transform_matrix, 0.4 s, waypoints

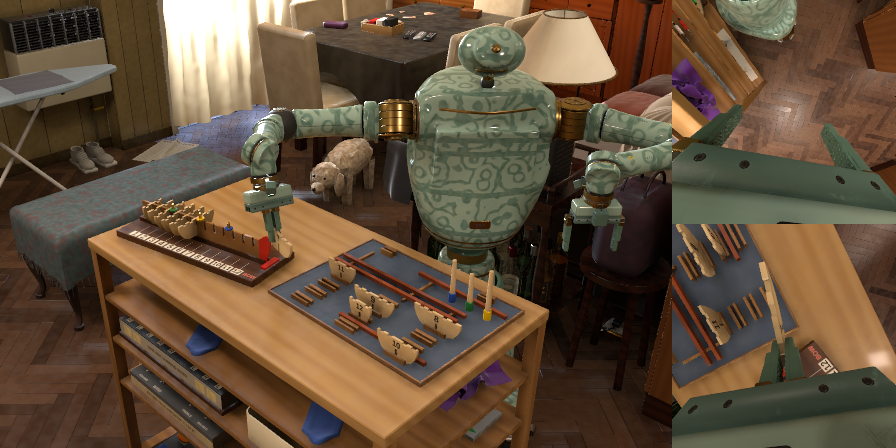R 412 -552 147, 27 15 -95, 48 -88 0, 6. L 371 234 95, 0 0 -100, 0 100 0, 110. Base. Camera 1999 -391 1016, -88 -1 -47, 0 100 -1
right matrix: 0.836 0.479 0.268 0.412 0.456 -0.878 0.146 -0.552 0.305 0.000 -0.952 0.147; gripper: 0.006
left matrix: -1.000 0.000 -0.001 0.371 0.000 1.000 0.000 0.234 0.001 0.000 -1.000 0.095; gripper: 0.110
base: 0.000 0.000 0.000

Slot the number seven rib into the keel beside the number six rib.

right matrix: 0.954 0.002 0.299 0.314 0.003 -1.000 -0.003 -0.639 0.299 0.004 -0.954 0.172; gripper: 0.000
